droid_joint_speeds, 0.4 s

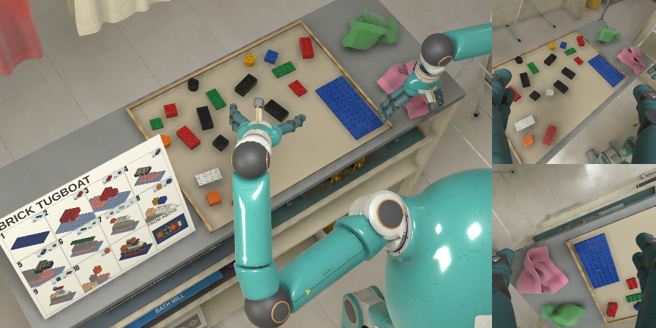R joints 130 39 -65 105 112 -99 8, 370 32 221, 0 0 -100, 0 100 0, 126, tips 0 -75 146, 12 74 147, -12 74 147. L joints 134 147 -66 118 -47 77 -96, 327 426 380, 73 -37 -58, -38 -92 11, 126, tips 0 75 145, 12 -74 147, -12 -74 147. Torso joints 396. Base. Camera -479 743 1720, 46 -16 -87, -24 -97 5

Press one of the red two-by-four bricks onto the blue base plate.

[0.00, 0.00, 0.00, 0.00, 0.00, 0.00, 0.00, 0.00, 0.000, 0.000, 0.000, 0.000, 0.000, 0.000, 0.000, 0.000, 0.000, 0.00, 0.00, 0.00, 0.00, 0.00, 0.00, 0.00, 0.00, 0.000, 0.000, 0.000, 0.000, 0.000, 0.000, 0.000, 0.000, 0.000, 0.000, 0.031, 0.137, 0.214]
